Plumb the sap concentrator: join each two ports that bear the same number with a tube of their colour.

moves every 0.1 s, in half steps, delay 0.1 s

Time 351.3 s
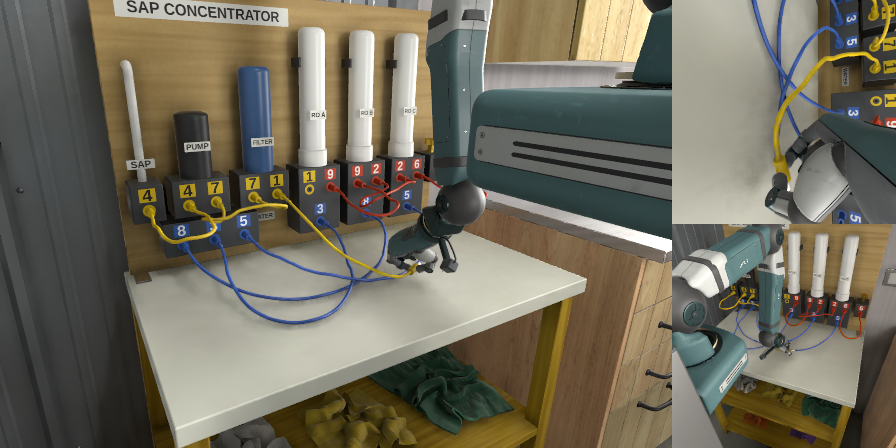C518 R542589458534580550410512542003t518534607i518558608m506545563e548455429

R492410506494476476500t502518489
R488408507494474476500
R482410510494474476500
R471420514493474479500
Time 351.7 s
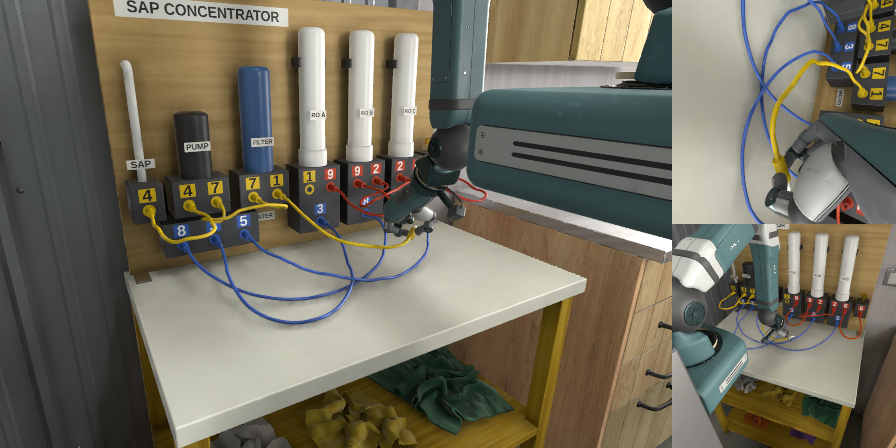C518 R539571460538576553408528526002t518535607i518558608m506545563e550433420

R461432521494472481500
R450448526497472482500
R441462529495470483500
R433476533495470483500
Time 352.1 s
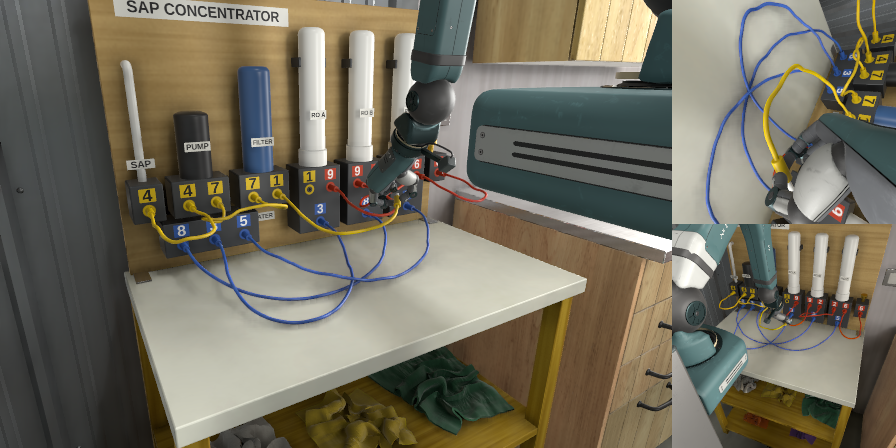C518 R529559465536573558409541505002t518535607i518558608m506545563e548423411

R432486535496470484500
R430496534496470484500
R428500535496470484500
R426504536497470484500
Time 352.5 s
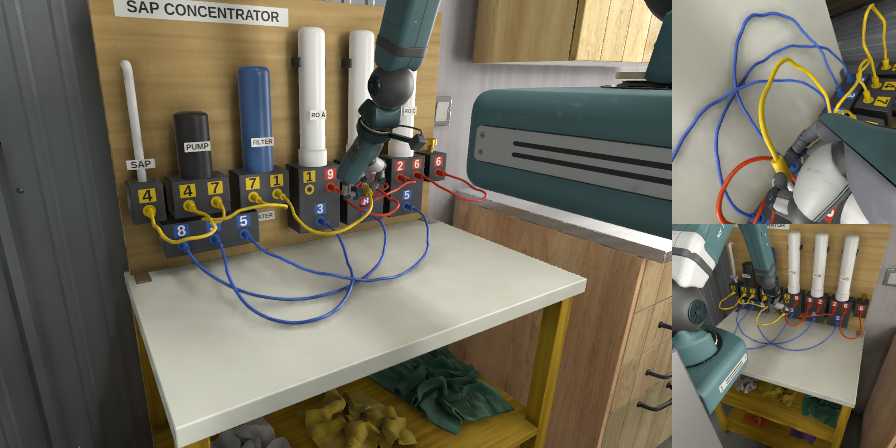C518 R514557473531570564416552484002t518535607i518558608m506545563e543426411

R427506537498470486500
R429510543497470484500
R432516549496470484500
R446524547496474486500
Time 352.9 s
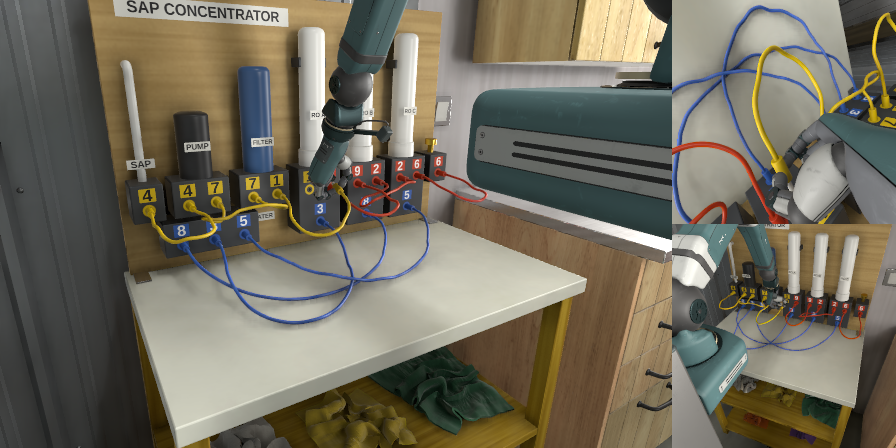C518 R497560484524569569431561462002t518535607i518558608m506545563e536436414

R461528542497480488500
R476524530499486492500
R486516519498492496500
R493506509
